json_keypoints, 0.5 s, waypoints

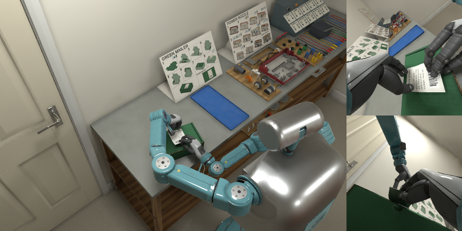R 525 136 104, 91 22 -36, 39 -12 91, 0, tips 16 42 124, 21 51 125, 3 51 125. L 604 124 106, 0 1 -100, -28 96 1, 35, tips 15 -22 125, 21 -71 126, 4 -72 125. Base. Camera -138 692 1336, 51 -39 -76, -60 -80 0
{"right": {"points": [415.8, 109.8, 146.9, 520.8, 137.3, 94.8, 528.6, 135.0, 113.1], "thumb": [15.7, 41.7, 123.6], "index": [21.4, 50.9, 124.8], "middle": [3.1, 51.1, 125.4]}, "left": {"points": [604.0, 123.8, 225.9, 596.3, 150.7, 106.0, 611.5, 98.2, 105.7], "thumb": [15.1, -22.1, 124.6], "index": [21.2, -71.3, 125.6], "middle": [4.3, -72.3, 125.1]}, "base": [0.0, 0.0, 0.000]}

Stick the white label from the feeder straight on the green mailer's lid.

{"right": {"points": [418.3, 109.2, 148.9, 522.0, 137.1, 94.3, 530.2, 134.6, 112.4], "thumb": [15.4, 40.6, 123.7], "index": [21.1, 51.1, 125.0], "middle": [3.1, 52.2, 125.2]}, "left": {"points": [601.0, 114.9, 199.7, 593.2, 141.1, 79.7, 608.8, 88.6, 79.7], "thumb": [15.3, -21.8, 124.7], "index": [21.2, -72.7, 125.1], "middle": [4.3, -72.3, 124.5]}, "base": [0.0, -0.1, 0.000]}
